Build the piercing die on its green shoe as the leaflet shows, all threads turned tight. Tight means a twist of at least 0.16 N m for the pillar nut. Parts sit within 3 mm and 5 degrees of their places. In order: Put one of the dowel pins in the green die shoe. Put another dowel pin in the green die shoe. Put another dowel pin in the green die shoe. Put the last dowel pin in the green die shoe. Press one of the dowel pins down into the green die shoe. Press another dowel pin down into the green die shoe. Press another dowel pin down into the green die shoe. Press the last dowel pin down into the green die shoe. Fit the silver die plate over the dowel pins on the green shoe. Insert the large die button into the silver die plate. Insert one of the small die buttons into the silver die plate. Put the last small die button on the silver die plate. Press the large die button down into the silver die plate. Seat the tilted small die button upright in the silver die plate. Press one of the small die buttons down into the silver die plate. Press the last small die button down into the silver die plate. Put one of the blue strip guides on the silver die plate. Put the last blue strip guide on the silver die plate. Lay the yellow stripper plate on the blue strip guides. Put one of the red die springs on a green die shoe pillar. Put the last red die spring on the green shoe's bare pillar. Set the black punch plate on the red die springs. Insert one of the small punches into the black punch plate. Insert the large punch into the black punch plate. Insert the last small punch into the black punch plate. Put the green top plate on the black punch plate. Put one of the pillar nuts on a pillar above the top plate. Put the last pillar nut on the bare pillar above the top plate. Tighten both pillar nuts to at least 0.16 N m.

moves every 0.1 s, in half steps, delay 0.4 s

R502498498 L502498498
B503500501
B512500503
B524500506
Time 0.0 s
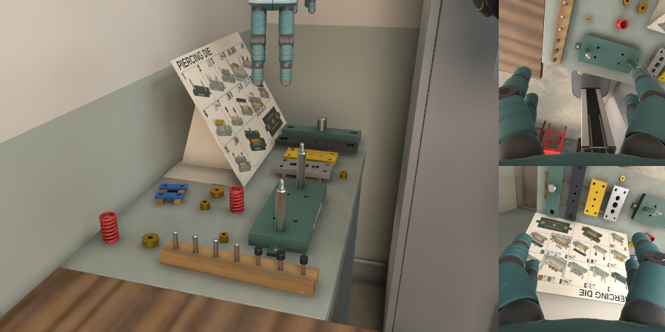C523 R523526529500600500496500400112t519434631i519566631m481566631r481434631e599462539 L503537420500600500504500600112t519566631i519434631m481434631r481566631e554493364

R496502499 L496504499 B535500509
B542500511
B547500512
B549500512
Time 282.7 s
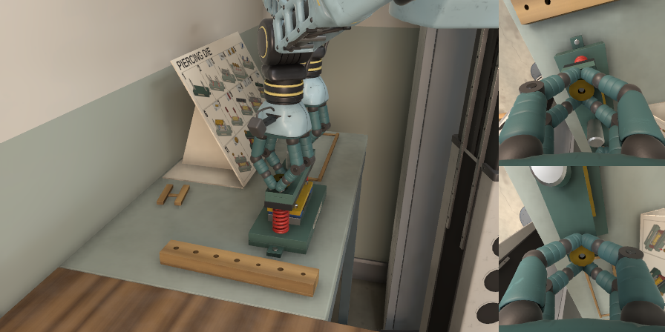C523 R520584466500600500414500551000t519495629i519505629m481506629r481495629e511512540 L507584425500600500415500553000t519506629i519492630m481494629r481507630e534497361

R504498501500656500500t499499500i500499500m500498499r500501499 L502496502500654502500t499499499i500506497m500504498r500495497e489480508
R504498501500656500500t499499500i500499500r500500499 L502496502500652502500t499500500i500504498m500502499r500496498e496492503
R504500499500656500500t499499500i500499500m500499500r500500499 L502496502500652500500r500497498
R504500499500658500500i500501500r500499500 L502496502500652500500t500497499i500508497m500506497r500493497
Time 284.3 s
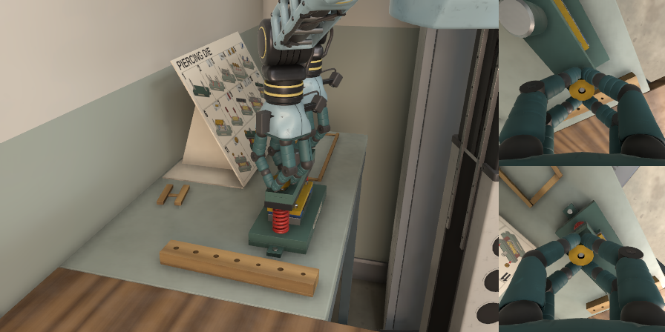C523 R520584466500600500555500416000t519491631i519507630m481508631r481492630e529539541 L507585425500600500559500419000t519506629i519493630m481494629r481507630e530490364

Rm500500501r500499500 Lt499498499
Rt500501500i500499500m500498500r500501500
Rt500504499i500496499m500495499r500505498
Ri500495498m500494497r500506497 L504494501
Ri500496499m500496498r500505498
Rt500502499i500498499m500497499r500503499
hold
Rm500498499r500502499 Lt500497499i500509496m500507497r500492496
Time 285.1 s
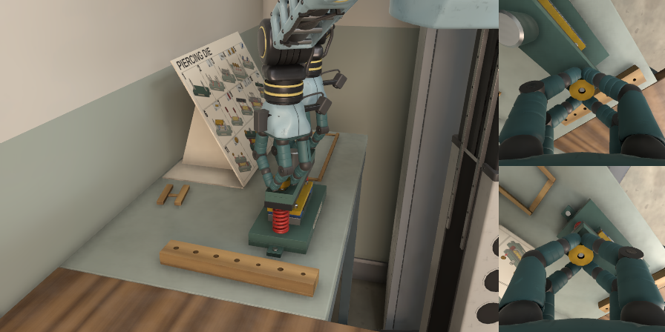C523 R520584466500600500547500412000t519492630i519507630m481507630r481493630e530540541 L507584425500600500552500415000t519506629i519492630m481493629r481507630e530490364

Rt499501500i500499500m500499500 Lt500496498i500510495m500509496r500490495
Rt499500500r500501500 Li500511495
R502498502500496500500t499499500i500502500m500501500r500499500 L502494502500496500500t499499499i500506497m500504498r500495497
R502498502500482500500t500495501i500506501m500505501r500495501 L502494502500482500500t499505501i500498500m500496501r500503500
R502498502500442502500t500494501i500508501m500507501r500493501 L502494502500440500500t499509502i500493501m500491502r500508501
R502500502500400502500t500494500i500507501m500507500r500493501 L504496501500396500500t500509502i500492501m500491502r500508502
R502500502500370500500m500504500r500495500 L502498502500364500500t500507502i500493501m500492502r500507502e506514497
R502500502500358500500t500499500r500498500 L502500502500352500500t500502501i500496501m500497501r500503501
R502498502500354500500 L500500502500348500500i500499500
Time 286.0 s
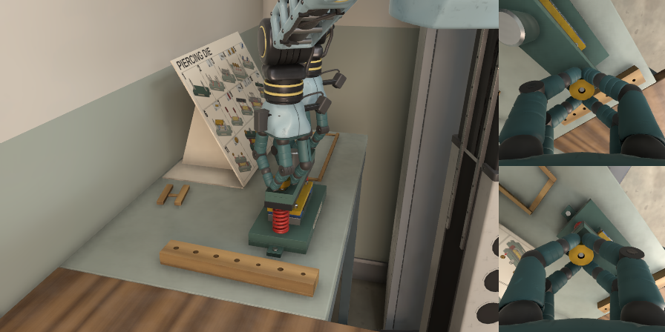C523 R520584466500600500550500413003t519490631i519509630m481509631r481491630e529540541 L507584425500600500555500416000t519507629i519492630m481493629r481508629e530490364

R502498502500352500500 L502500502500346500500m500501500
R502498502500352500500 L502498502500346502500i500501500e509516495
R502500502500354500500 L504498501500346502500
R502500502500354500500 L502498502500348502500
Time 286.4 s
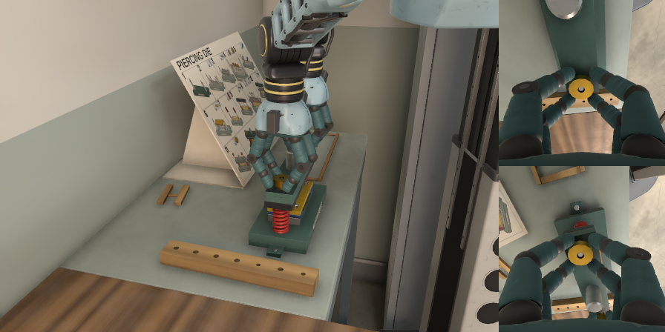C523 R520584466500600500592500460015t519484631i519516631m481515631r481484631e524534542 L508584425501600500595499468016t519517631i519484631m481484631r481516631e531492363

R503498504500354500500 L502500502500348500500
R503498504500354500500 L502500502500346500500e506512497
R500498502500354500500 L502500502500346500500
R500498502500354500500 L502498502500346500500
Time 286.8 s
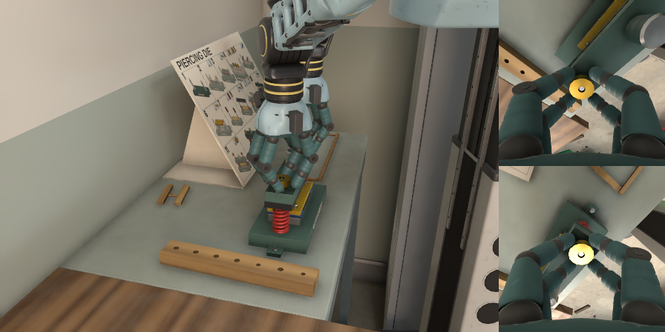C523 R520584466500600500591500542015t519484631i519516631m481515631r481484631e518526542 L508584425500600500585500552015t519516631i519484631m481485631r481516631e533495362

R500498502500352500500i500499500 L502498502500348500500
R502498502500352500500 L502498502500348500500e504510499
R502500502500352500500 L502498502500348500500
R502500502500354500500 L502500502500346500500
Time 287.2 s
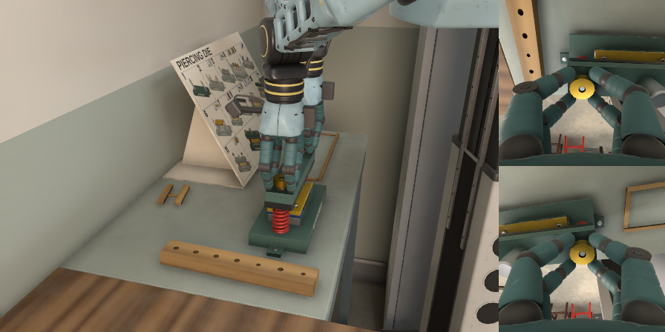C523 R520584466500600500530500595015t519484631i519516631m481515631r481484631e514519542 L508584425500600500514500599015t519516631i519485631m481485631r481516631e534497361

R502500502500354500500 L502498502500346500500
R502498502500354500500 L502498502498346500500
R502498502500354500500 L502498502500346500500e504510499
R502498502500354500500 L503500504500346500500
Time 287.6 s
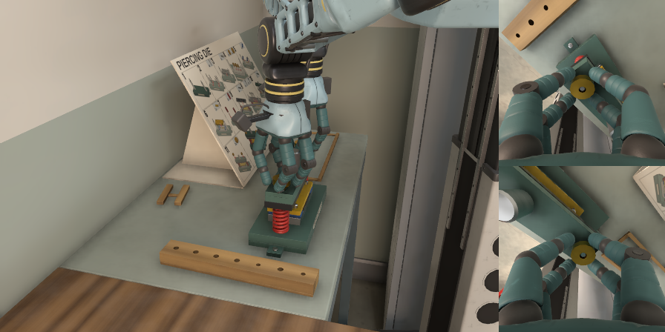C523 R520584466500600500448500586015t519484631i519515631m481515631r481484631e511513540 L508584425500600500434500575015t519516631i519485631m481485631r481516631e536499360

R503498504500354500500 L502500502500348500500
R502498502500352500500 L502498502500348500500
R500498502500352500500 L502498502500348500500
R500500502502352500500 L500498502500346500500e504510499
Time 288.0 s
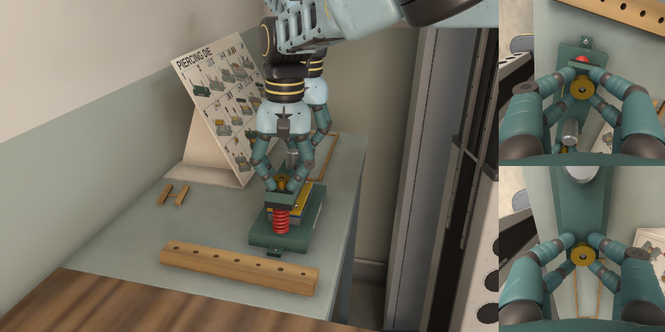C523 R520584466500600500402500519014t519484631i519515631m481515631r481484631e509507538 L508584425500600500400500496015t519516631i519485631m481485631r481516631e537502360

R502500502502364500500 L502500502500358500500
R502500502500406500500 L502500502500400500500
R502498502500450500500 L503500504500446500500
hold
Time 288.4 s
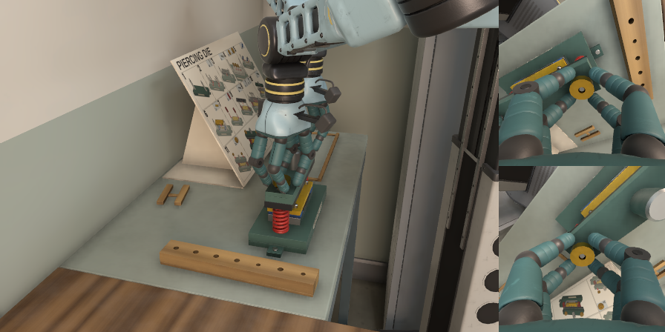C523 R520584466500600500421500439014t519484631i519515631m481515631r481484631e508502536 L508584425500600500439500421015t519516631i519485631m481485631r481516631e538504360

hold
L502498502
R502500502
hold
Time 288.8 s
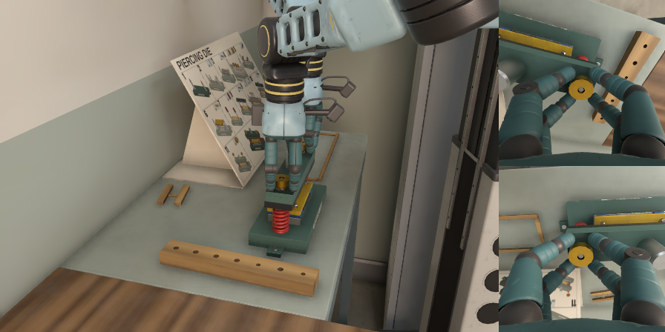C523 R520584466500600500470500405014t519484631i519515631m481515631r481484631e507499535 L508584425500600500499500400015t519516631i519485631m481485631r481516631e539505360

hold
L502500502
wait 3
R502498502500504500500t500506500i500495500m500495500r500505500 L500500502500504500500t500494500i500505500m500505500r500495500
R502498502500514500500 L500500502500516500500
R502500502500554500500t500502500i500498500m500498500r500503500 L502498502500556500500t500498499i500502499m500503499r500498499
R502500502500596500500t500501499i500496498m500496498r500505498 L502498502500600500500t500495498i500507497m500508497r500492497
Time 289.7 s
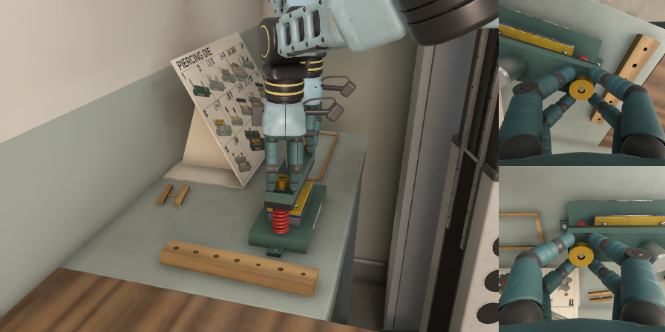C523 R520584466500600500472500404014t519484631i519515631m481515631r481484631e507498535 L508584425500600500501500400015t519516631i519485631m481485631r481516631e539505360

R502500502498628500500t500501500i500499500m500498500r500504500e506532515 L502498502500634500500t500499500i500502500m500501500r500498500e490486502
R502498502498640500500i500499500m500498500r500504500 L502498502500648500500t500498499i500503499m500503499r500497499
R503498504500644500500t500503499i500497499m500496498r500504498 L502498502500652500500t500495498i500507497m500508497r500493497
R504500501500646500500t500507497i500490496m500489495r500510495 L502498502500652500500t500491496i500513494m500514493r500488494
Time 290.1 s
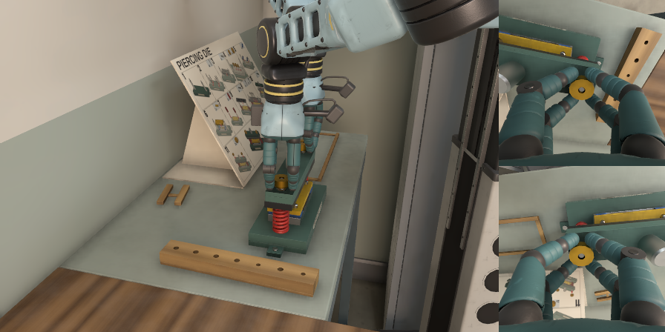C523 R520584466500600501457501410006t519489631i519511631m481512631r481487632e507499535 L508584425500600500484500401007t519511631i519488631m481489631r481512631e539505360

R502500500500646500500t500507497i500489496m500489496r500510496 L502498502500652502500m500513494e490484504
R502498500500646500500t500505498i500492497m500492497r500508497 L502498502500652502500m500510495
R502498500500646500500t500503499i500494498m500493498r500505498 L502498502500654502500t499496498
R504498501500648502500t500502500i500496499m500495499r500503499 L502498502500654500500i500509496m500508496r500491496
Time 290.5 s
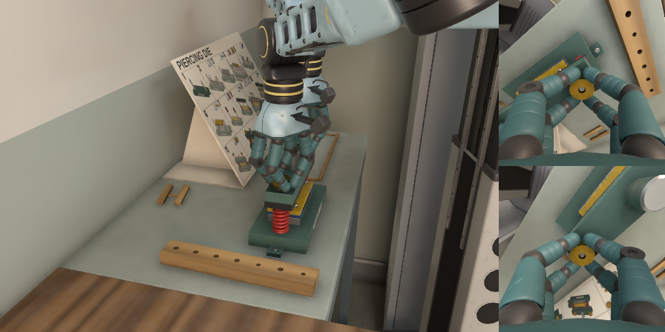C523 R520584466500600500406500467002t519491631i519509630m481510630r481491631e508504537 L508584425500600500416500445000t519508630i519492630m481493630r481508630e537503360

R504498501500648502500t500501500i500498499m500497499r500502499 L502498502500654500500
R504498501500646502500t499500500i500498499m500497499r500501500 L502496502500652500500e490484504
R502500502500646500500i500499499 L502496502500652502500
R502498502500646500500t500499500m500498499r500501500 L502498502500652502500
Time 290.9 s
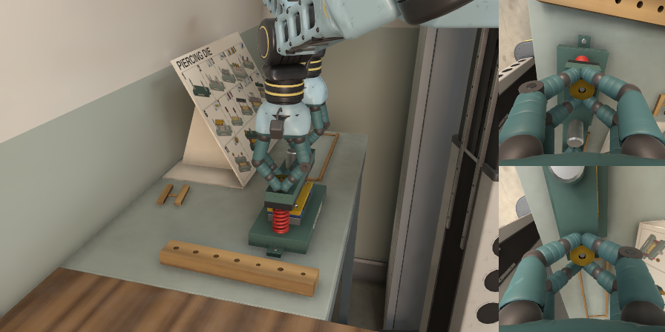C523 R520584466501600500408501539000t519493630i519507630m481508630r481493630e510509539 L508584425500600500402500518000t519506629i519493629m481494629r481507629e536501360

R504500501500646500500i500499500r500501500 L502498502500654502500
R504498501500646502500 L502496502500654500500e489484506
R504500501500646502500i500499500m500499500r500500499 L502496502500654500500
R504500501500646500500 L502496502500652500500
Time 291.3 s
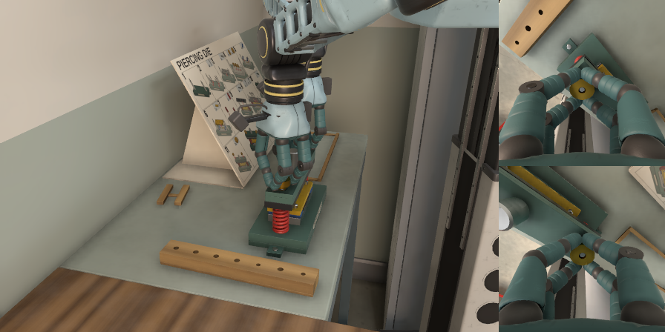C523 R520584466500600500477500597000t519492630i519508630m481509631r481492630e512514540 L508584425500600500460500592000t519506629i519492629m481494629r481507629e535499361

R504500501500646500500i500500499 L502496502500652500500e487480508
R504498501500646500500 L502496502500652500500
R504498499500646500500e533546501 L502496502500654500500
R504498499500648500500r500501500 L502496502500654502500
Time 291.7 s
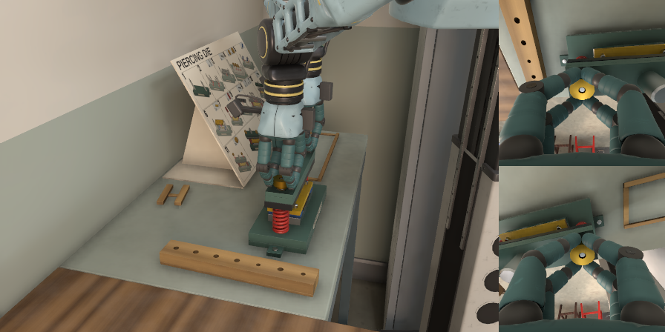C523 R519584466500600500557500582000t519492631i519508631m481509631r481492630e515521542 L508584425500600500545499589000t519506629i519492629m481494629r481507629e534497361

R504498499500648500500 L504496501500654500500
R504498499500646502500 L504496501500652500500e487482510
R502498500500646502500r500501500 L504496501500652500500
R502498502500638502500i500500501 L502496502500644500500
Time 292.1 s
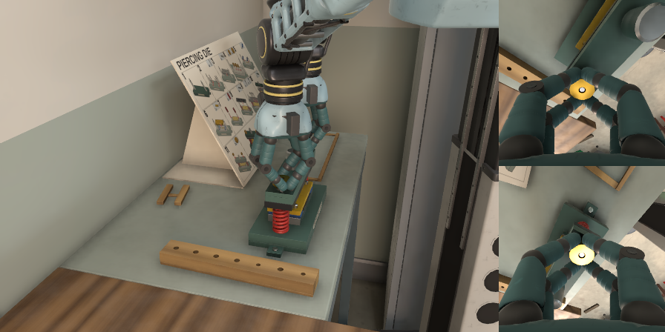C523 R520584466501600500599499513001t519491631i519508630m481509631r481491630e519527542 L507584425500600500597499522000t519506629i519493629m481494629r481508629e532494362

R502500502500600500500 L502496502500604500500
R504500501500556500500 L504496501500558500500
hold
Rt499500500 Lt500497499i500508497m500507497r500492497
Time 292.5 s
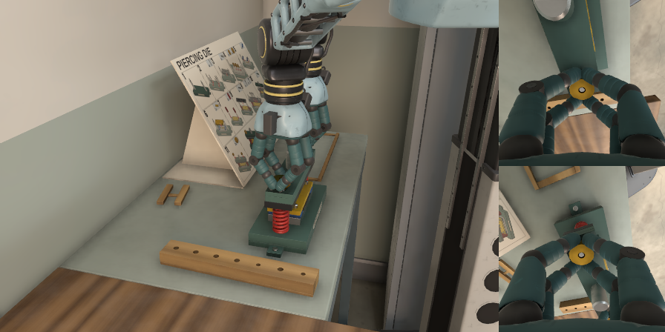C523 R520584466500600500576500435001t519491631i519508630m481509631r481491631e525535542 L507584425500600500580500440000t519506629i519492629m481494629r481507629e531491363

Lt500496498i500509496m500508496r500491496
hold
Lt499497498i500508496m500507496r500492496
R502498502500498500500 Lt499498499m500507497r500493497
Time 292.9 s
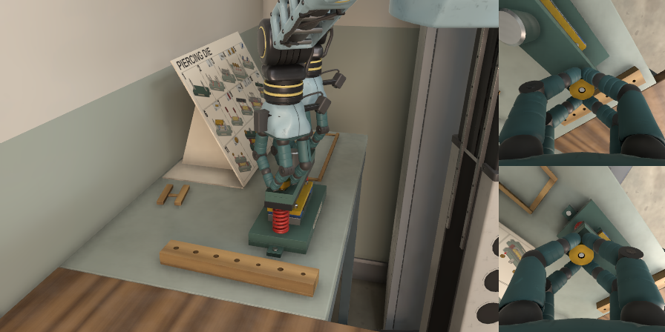C523 R520584466500600500549500413001t519491631i519508631m481509631r481491631e529539541 L507584425500600500554500416000t519506629i519492629m481494629r481507629e530490364

R502498502500496500500t500499500i500502500m500501500r500499500 L502496502498496500500t499500500i500504498m500503498r500496498
R502498502500484500500t500496500i500505500m500504500r500496500 L502496502498484500500t499505501i500497500m500496500r500503500
R502500502500446500500t500494500i500507500m500506500r500494500 L502496502500444500500t500509502i500493502m500492502r500507502
R502500502500404500500m500506500 L502498502500400500500t500509502i500492502m500491502r500508502e504508497
R502500502500372500500r500496500 L502500502500366500500t500507501i500493501m500492501r500507501
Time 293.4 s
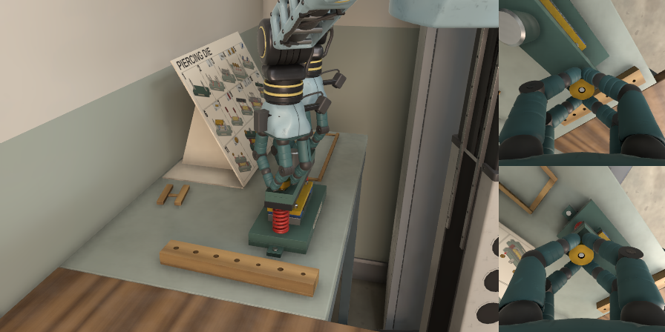C523 R520584466500600500550500413001t519491631i519508631m481509631r481491631e529539541 L507584425500600500554500416000t519506629i519492630m481494629r481507629e530490364

R500498502498358500500m500502500r500498500 L502500502500352500500t500502501i500497501m500496501r500505501
R500498502498354500500 L502498502500348500500i500499500m500499500r500501500
R502498502500354500500 L502498502500348500500t500499500i500501500
R502498502500354500500 L502498502500348500500m500501500e507512495
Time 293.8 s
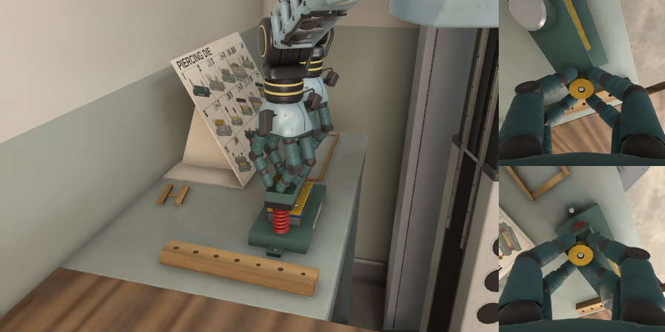C523 R520584466500600500576500435013t519485631i519514631m481514631r481486631e527537541 L508584425501600500579500439013t519515631i519486631m481486631r481514631e530491363

R502498502500354500500 L502500502498346500500r500499500
R502498502500354500500 L502500502498346500500
R502498502500354500500 L502498502498346500500
R502500502500354500500 L502498502500348502500
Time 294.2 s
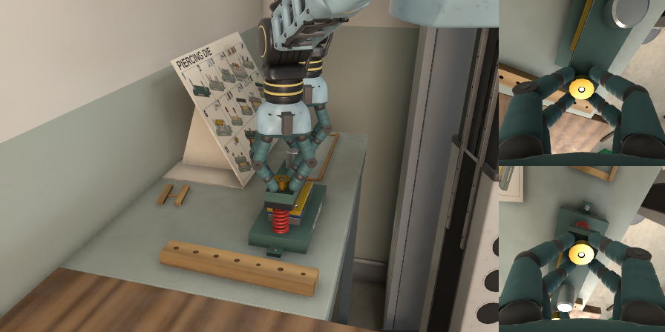C523 R520584466500600500599500512015t519485631i519515631m481516631r481484631e521529542 L508584425501600500598499521016t519516631i519484631m481484631r481516631e532493362

R502500502500354500500 L502498502500348502500e508512497
R502500502500354500500 L502500502500348502500
R502498502500354500500 L502500502500346500500
R500498502500352498500 L502498502500346500500
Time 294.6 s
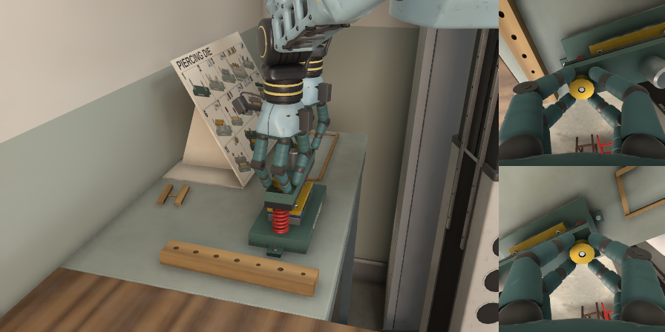C523 R520584466500600500558500582015t519485631i519515631m481516631r481484631e516522542 L507584425501600500546500589015t519516631i519485631m481485631r481515631e533496362

R500498502500352498500 L502498502500346500500
R500498502500354500500 L502498502500348500500e504510499
R503498504498354500500 L502500502500348500500
R503498504498354500500 L502498502500348500500
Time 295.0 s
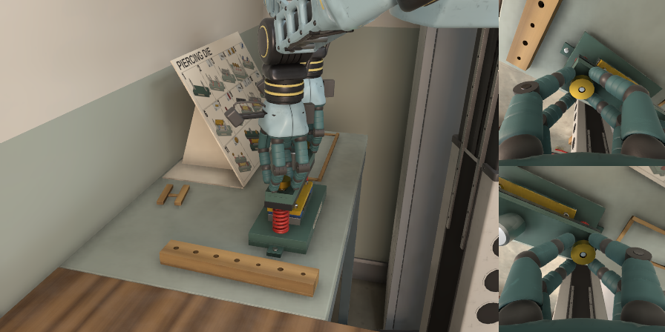C523 R520584466500600500488500599015t519484631i519516631m481516631r481484631e512516540 L508584425500600500472500596015t519516631i519485631m481485631r481515631e535498361

R503500504500352498500 L502498502500346500500
R502498502500354500500 L502498502500346500500
R502498502500354500500 L502500502500346500500e502510502
R502498502500354500500 L502500502500348498500
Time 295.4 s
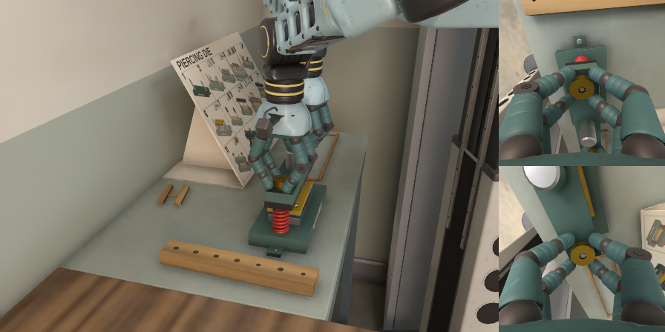C523 R520584466500600500413500549015t519484631i519516631m481516631r481484631e510509539 L507584425500600500405500530015t519516631i519485631m481485631r481515631e536500360

R502500502500354500500 L503500504500348500500
R500500502500352500500 L503498504500348500500
R502500502500360500500 L502498502500354500500
R502498502500400500500 L502498502500396500500
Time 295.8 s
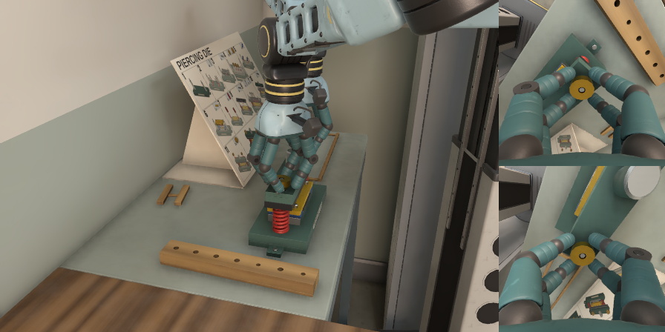C523 R520584466500600500403500477015t519484631i519516631m481516631r481484631e509504537 L508584425500600500411500455015t519516631i519485631m481485631r481515631e538503360

R502498502500446500500 L502500502500442500500
hold
hold
hold
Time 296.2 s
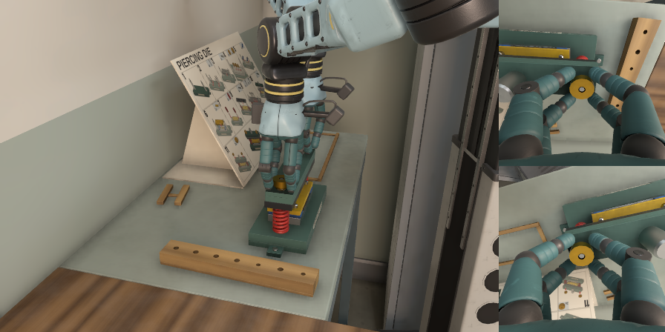C523 R520584466500600500460500409015t519484631i519516631m481516631r481484631e508499535 L508584425500600500486500401015t519516631i519485631m481485631r481515631e539505360

R502500502500500500500
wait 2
R502500502500504500500t500505500i500495500m500495500r500505500 L502498502500504500500t500495500i500505500m500505500r500495500
R502498502500514500500 L502498502500516500500e494492501
R502498502500554500500t500505500m500495500 L502498502500556500500t500498499i500503499m500502499r500497499
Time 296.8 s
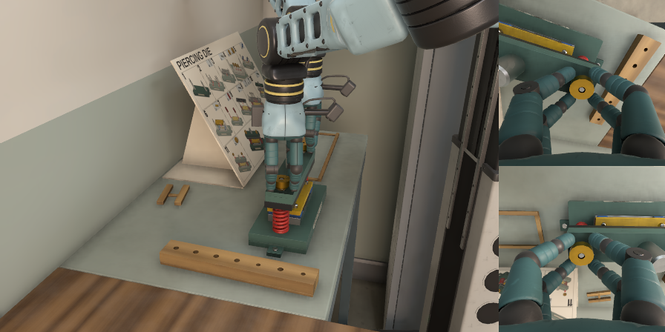C523 R520584466500600500474500404015t519484631i519516631m481516631r481484631e507498535 L508584425500600500502500400015t519516631i519485631m481485631r481515631e539506360

R502498502500596500500t500501499i500498498m500497498r500503498 L502498502500600500500t500495498i500508497m500508497r500492497
R502500502500628500500t500503498i500493497m500493496r500508496 L502498502500634500500t500492497i500513495m500513495r500487495
R502500502500642500500t500506496i500489494m500488494r500512494 L502498502500648500500t500491497i500514494m500514494r500486494e490488504
R504500501500646500500r500511495e508536513 L502498502500652500500
R504498501500648502500t500505498i500492497m500489496r500510496 L502498502500652500500t499494498i500512495r500489495
